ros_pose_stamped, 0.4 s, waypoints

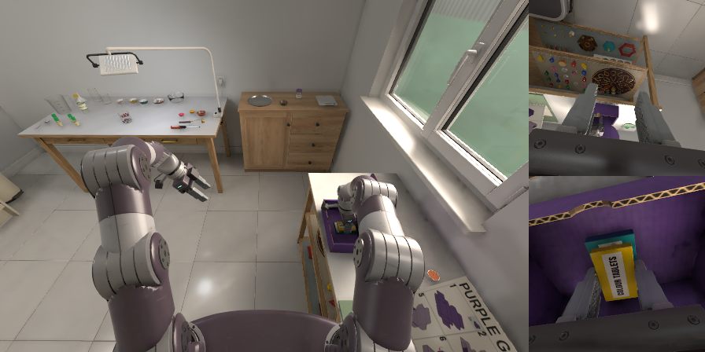R 529 -366 35, -2 -24 -97, 100 -4 -1, 44. L 536 231 249, 7 -50 -87, 100 5 5, 50. Base. Camera 26 0 826, 72 0 -69, 1 -100 0
right_pose: {position: {x: 0.5286, y: -0.3656, z: 0.0352}, orientation: {x: 0.717, y: 0.687, z: -0.089, w: 0.079}}
right_gripper: {position: 0.0442}
left_pose: {position: {x: 0.5361, y: 0.2313, z: 0.2485}, orientation: {x: 0.669, y: 0.696, z: -0.159, w: 0.204}}
left_gripper: {position: 0.0497}
base: {forward: 0.0000, left: 0.0000, turn_left: 0.000}

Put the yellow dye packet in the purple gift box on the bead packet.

right_pose: {position: {x: 0.5285, y: -0.3654, z: 0.0356}, orientation: {x: 0.716, y: 0.688, z: -0.089, w: 0.079}}
right_gripper: {position: 0.0642}
left_pose: {position: {x: 0.5360, y: 0.2315, z: 0.2485}, orientation: {x: 0.669, y: 0.696, z: -0.160, w: 0.204}}
base: {forward: -0.0003, left: -0.0004, turn_left: 0.001}
